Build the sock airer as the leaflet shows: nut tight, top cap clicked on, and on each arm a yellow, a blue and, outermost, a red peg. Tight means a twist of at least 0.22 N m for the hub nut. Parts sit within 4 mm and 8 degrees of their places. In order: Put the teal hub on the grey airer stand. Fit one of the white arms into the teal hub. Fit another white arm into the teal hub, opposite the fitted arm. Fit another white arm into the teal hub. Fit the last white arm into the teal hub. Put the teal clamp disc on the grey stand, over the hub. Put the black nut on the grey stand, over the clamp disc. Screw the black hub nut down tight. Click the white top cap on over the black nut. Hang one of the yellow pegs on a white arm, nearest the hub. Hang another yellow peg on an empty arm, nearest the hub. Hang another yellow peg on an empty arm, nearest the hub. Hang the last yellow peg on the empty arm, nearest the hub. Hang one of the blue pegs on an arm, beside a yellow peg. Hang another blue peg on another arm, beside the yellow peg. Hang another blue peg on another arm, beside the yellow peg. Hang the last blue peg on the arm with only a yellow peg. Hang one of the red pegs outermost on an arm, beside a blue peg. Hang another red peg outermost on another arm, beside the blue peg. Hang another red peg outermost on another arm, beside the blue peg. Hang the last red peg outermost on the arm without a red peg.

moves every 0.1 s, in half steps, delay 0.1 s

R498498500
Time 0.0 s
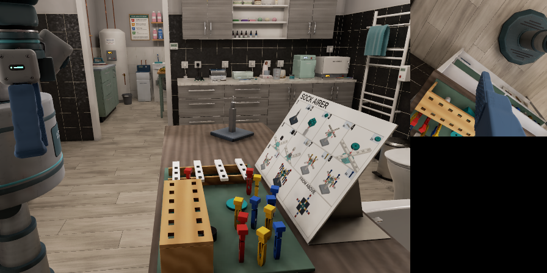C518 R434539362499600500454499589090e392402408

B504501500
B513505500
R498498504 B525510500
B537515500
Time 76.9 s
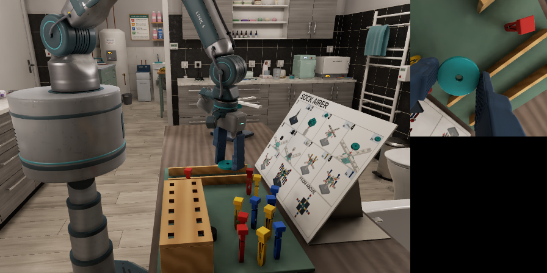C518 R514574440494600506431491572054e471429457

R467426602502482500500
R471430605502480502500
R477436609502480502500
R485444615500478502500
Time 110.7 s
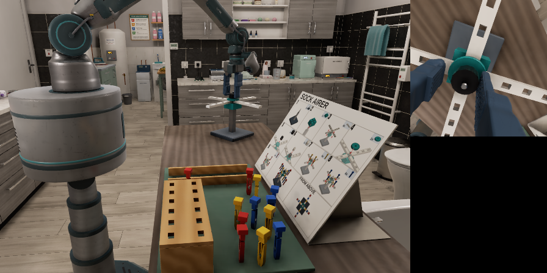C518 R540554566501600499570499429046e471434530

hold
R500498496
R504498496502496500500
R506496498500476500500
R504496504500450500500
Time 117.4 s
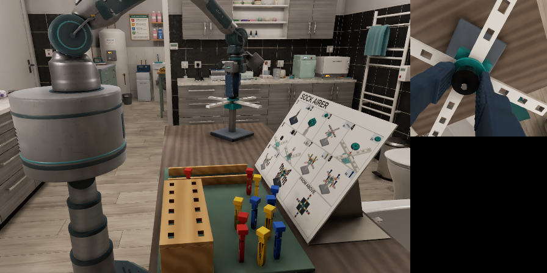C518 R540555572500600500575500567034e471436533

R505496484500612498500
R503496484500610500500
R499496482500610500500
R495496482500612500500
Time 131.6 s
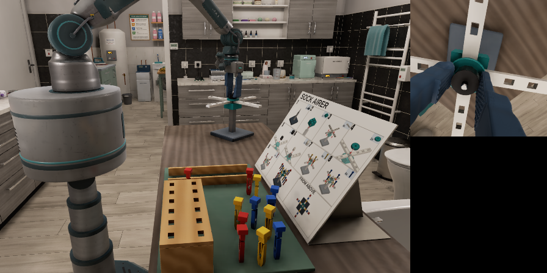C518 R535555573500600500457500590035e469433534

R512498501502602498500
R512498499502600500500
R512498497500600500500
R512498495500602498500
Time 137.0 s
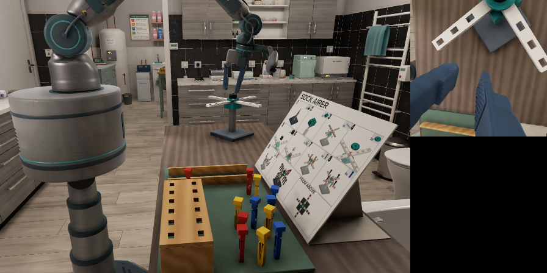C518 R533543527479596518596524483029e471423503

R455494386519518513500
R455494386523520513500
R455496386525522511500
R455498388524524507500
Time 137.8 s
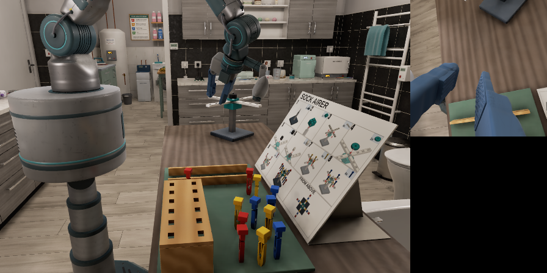C518 R516543480484580558583542465029e466421464

R467510385526532491500
R469514385523532487500
R471518385521534483500
R473520385519534481500
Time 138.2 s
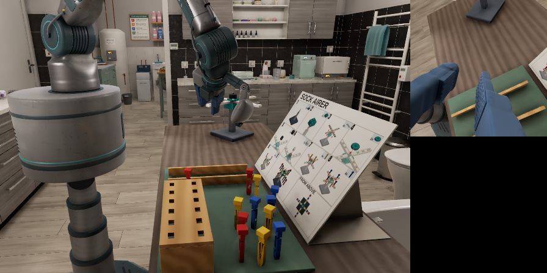C518 R510546455507568573577543453029e459426443

R473522383515534479500
R473526383513534477500
R471528385509532478500
R467530385507532478500
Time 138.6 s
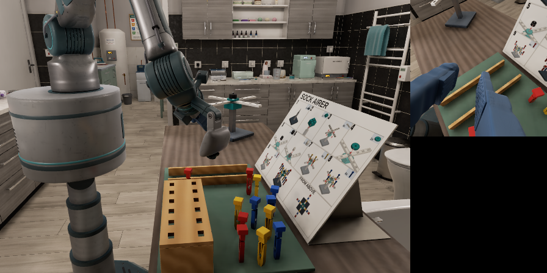C518 R505552431534557575570537439029e450436423

R465532385503532476500
R461534388501530476500
R459534394499530476500
R458534402499528478500
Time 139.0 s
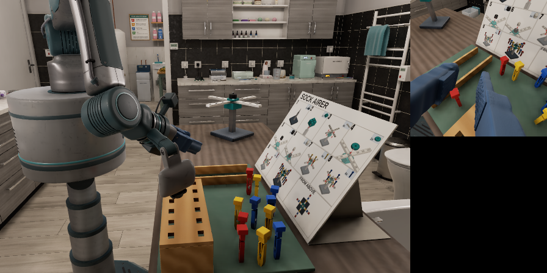C518 R498559407559547566561527426029e437447408

R465528424497522482500
R473520445495516488500
R480514461496512492500
R478514461496512492500
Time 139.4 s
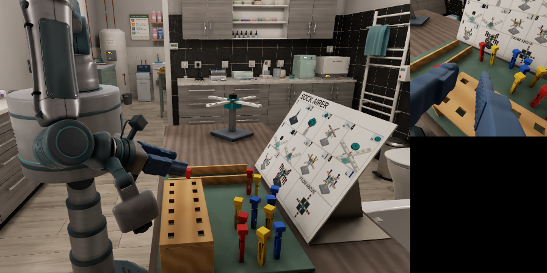C518 R491564394571542556554520418029e429454401

R465522444495518488500
R453530424493524482500
R438538411489528480500
R434542411487528481500
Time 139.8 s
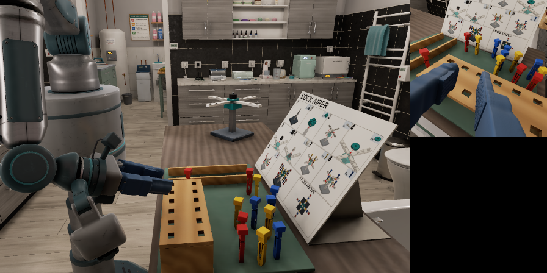C518 R483571379583536543542510410029e418464395

R444548422489526482500
R463556440491522484500
R495566468494514490500
R522572495496508496500
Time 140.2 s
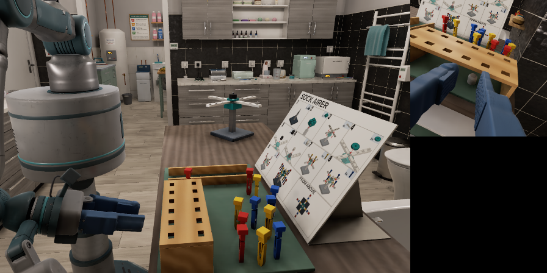C518 R474583365592528528529501404029e409480390

R537558510
R537536512500502500500
R522514509
hold
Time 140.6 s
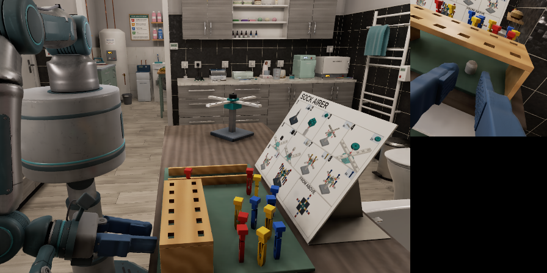C518 R481592367592527527528500404029e413488390

R500498504
hold
hold
hold
hold
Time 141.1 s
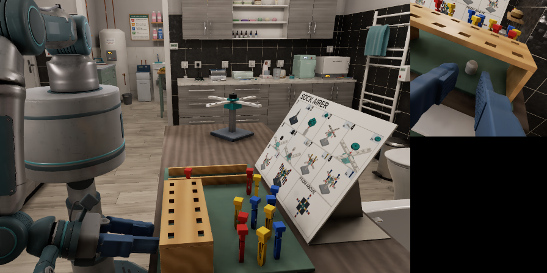C518 R481592367592528526527500404029e414488390

R502496504
hold
R502498504
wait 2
R512500507
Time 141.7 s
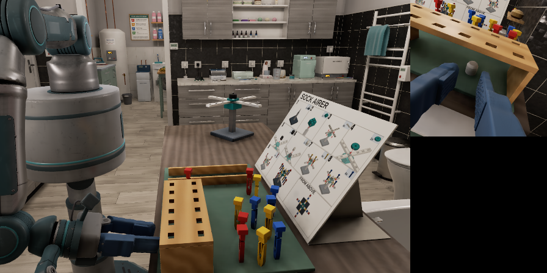C518 R481592367592528526527500404029e414488390

R529504511
R541506516500498500500
R545506516
R545504516
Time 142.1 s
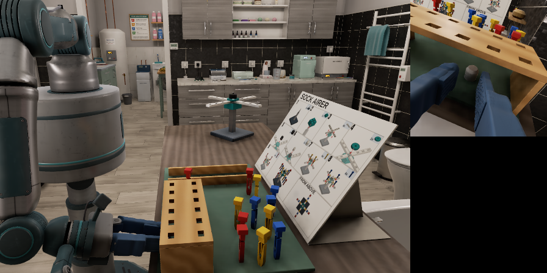C518 R489593370592528527528500404029e419489392

R543504514
R539502512
R531502511
R520500509
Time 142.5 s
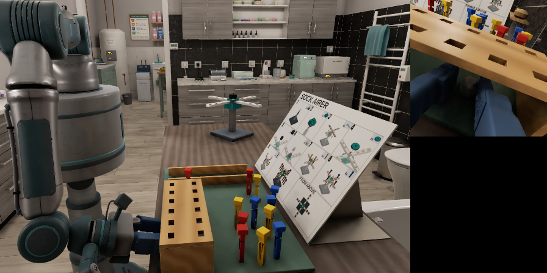C518 R497594372592528527528500404029e425490393

R512500505
hold
hold
R498496502500500498471
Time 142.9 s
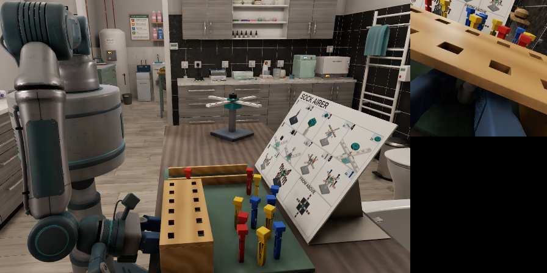C518 R499595372592528527528500404029e426491394

hold
R500498502
hold
hold
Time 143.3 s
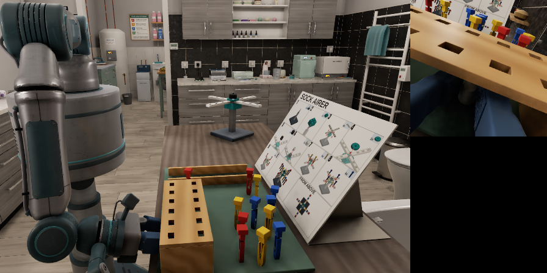C518 R499595373592527527528500404020e426491394

hold
R496496502
R488494499
R476490493
R458486490
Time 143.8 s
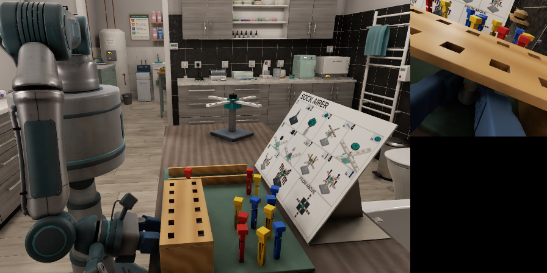C518 R496594372592527527528500404020e425490393

R441486487
R435486483
R437488483
R447490486
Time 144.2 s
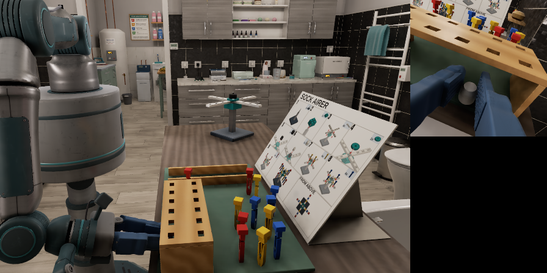C518 R484592368592527527528500404020e416488391

R460492492
R478494497
hold
hold
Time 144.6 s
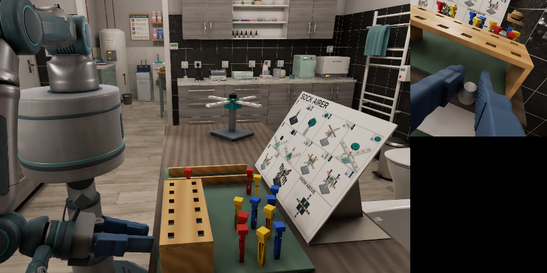C518 R478591367592527527528500404020e412488390

hold
R494478502498500502500
R486456509
R487436529494494506500
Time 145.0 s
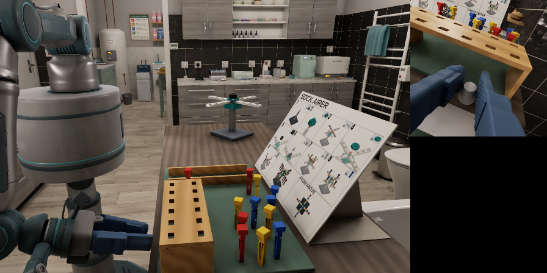C518 R477587367592528527528499404020e411483390

R497430558490488510500
R514438587485482517500
R529452609483478519500
R537464620483474519500
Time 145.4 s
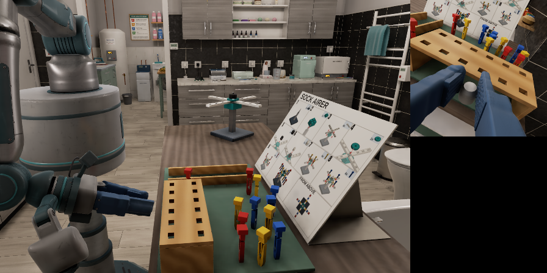C518 R479575383586540532538493408020e416460395

R538468622485472519500
R538470622487472519500
R538470622487470519500
R538470622489470517500
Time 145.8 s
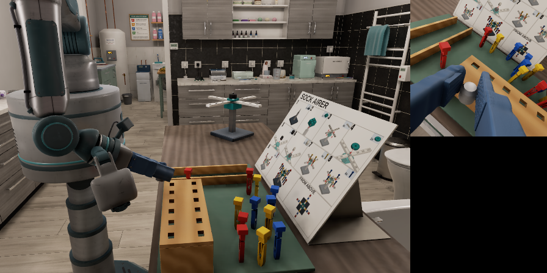C518 R487569408573554542555490417020e429443406

R535468621489470515500
R535468621491468514500
R535468621493468514500
R535468621495468512500
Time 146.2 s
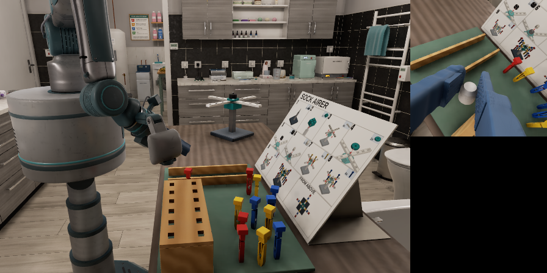C518 R494563432556565552573491432020e442430422

R533466621496468510500
R531466619498468510500
R531466619498466510500
R533466619500466510500
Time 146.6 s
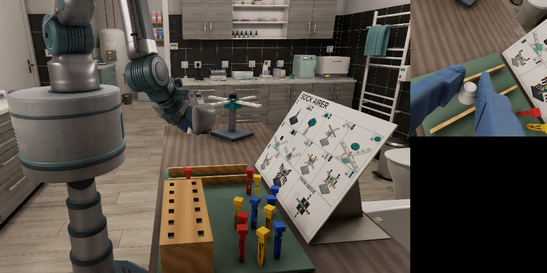C518 R501557457537570561587496451020e452422440

R533466619502466508500
R531466619506468508500
R533466619508468506500
R533470619508466506500
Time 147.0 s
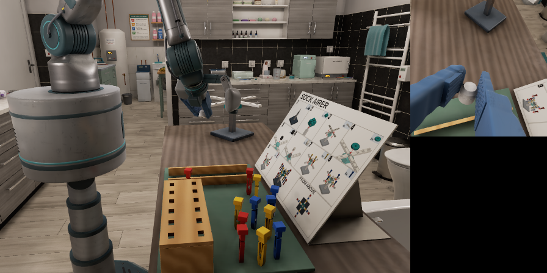C518 R508550482517571569596503473020e461419456

R533472619510466506500
R533476621512468505500
R533478621514470503500
R533482621516470503500
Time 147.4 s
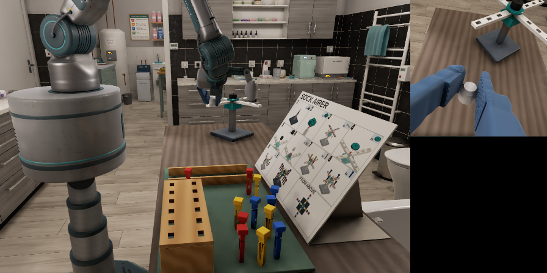C518 R516546506496566575600508498020e469422471

R533486621518470503500
R535490621520470503500
R535492621522472503500
R535492621524472503500
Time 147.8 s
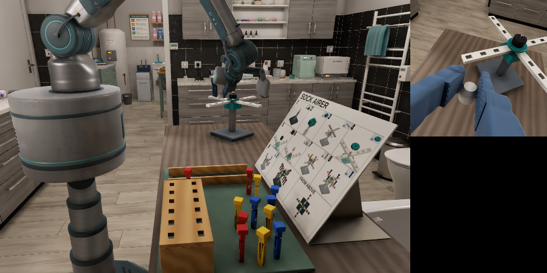C518 R523544531477556579597511521020e480432484

R535494621524474501500
R535494621526476501500
R535494619528478501500
R533494613528480501500
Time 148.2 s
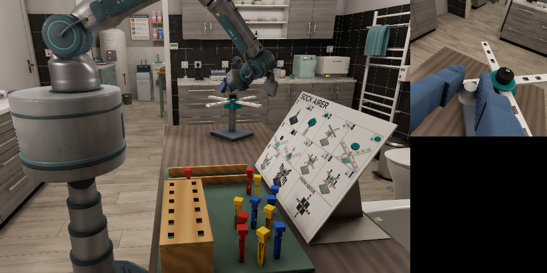C518 R531543556460542581591507541020e489449498

R531494603528482503500
R524494579522488501500
R516496553516494501500
R507494526510498500500
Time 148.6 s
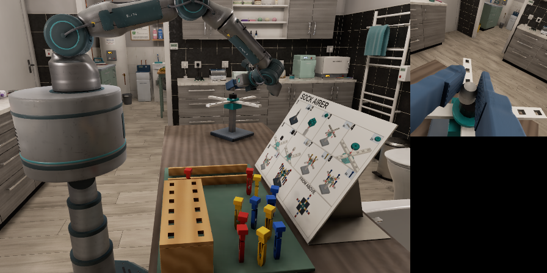C518 R536543574450530581586502552020e493465508

hold
hold
hold
hold
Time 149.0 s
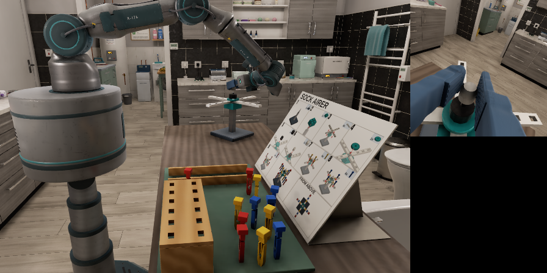C518 R537543575450528582586500552020e493467508

hold
R496498500
R494498500
hold
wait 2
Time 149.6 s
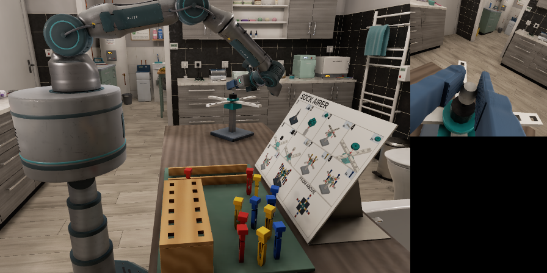C518 R536543575450528582586500552020e493467508

R496506498
R496516498502500500500
R498518498
R498516500
R498520500
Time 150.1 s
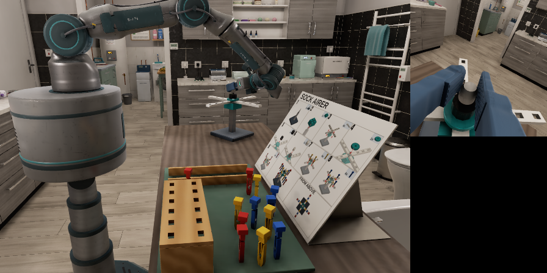C518 R536545574450527582585500552020e494470508

R498524498
R498510498
R498510498
hold
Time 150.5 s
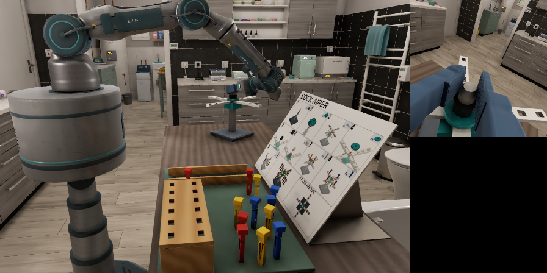C518 R536547575450527582586500552020e494472508

hold
R498502498
R498498498
R498496496
hold
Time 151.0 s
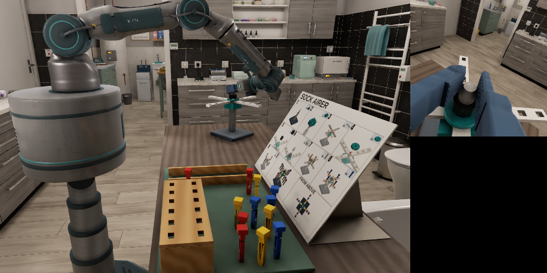C518 R536547575450527582586500552020e494471508

hold
R498496496500500500515
R498496496500500500509
hold
hold
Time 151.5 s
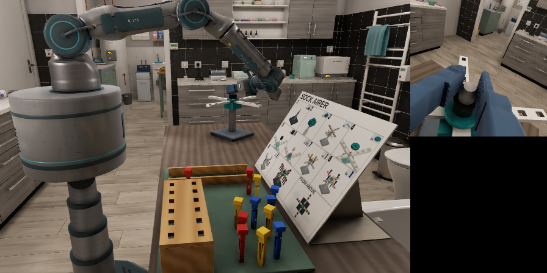C518 R536547575450527582586501552026e494471508

hold
R496496498
hold
hold
R496486498
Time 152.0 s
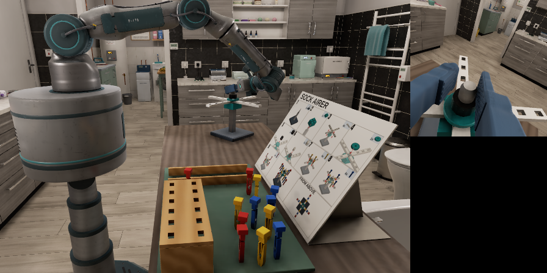C518 R537547574450527582586500552029e494471508

R498466500
R496448496498500500500
R494440490496500498500
R484448467490502498500
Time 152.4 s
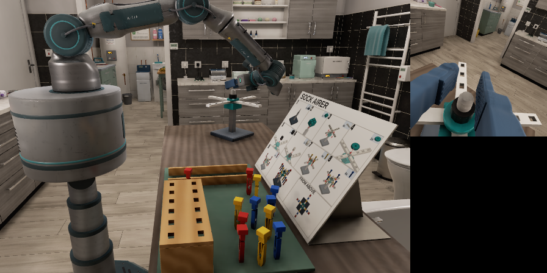C518 R536539573450528582586501552029e493463507

R473464431480504501500
R464480402474506501500
R459492384468506499500
R456502378466506500503
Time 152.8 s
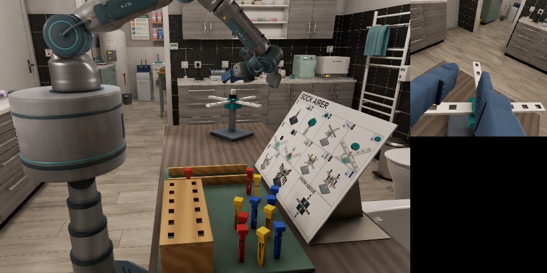C518 R530534555454542578588509547029e487445498

R456506376464506500500
R462510374464508500496
R470514373464508500500
R478520371464510498500
